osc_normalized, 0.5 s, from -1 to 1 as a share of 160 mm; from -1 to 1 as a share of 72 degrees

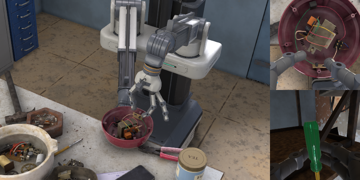R 723 242 665, 81 59 2, -59 81 -1, 14, tips 0 -17 145, 12 14 145, -12 14 145. L 714 253 876, 21 -8 -97, -7 -99 7, 66, tips 0 24 146, 12 -22 146, -12 -97 132. Camera 1684 701 1753, -72 -35 -60, -48 88 6

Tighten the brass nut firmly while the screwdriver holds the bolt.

[0.000, 0.000, 0.000, 0.000, 0.000, 0.000, 1.00, 0.000, 0.000, 0.000, 0.000, 0.000, 0.000, 0.000, 0.000, 0.000, -0.059, 0.024, -0.011, 0.042, -0.034, 0.244, 0.04, 0.000, 0.000, 0.000, 0.000, 0.000, 0.000, 0.000, 0.094, 0.060]
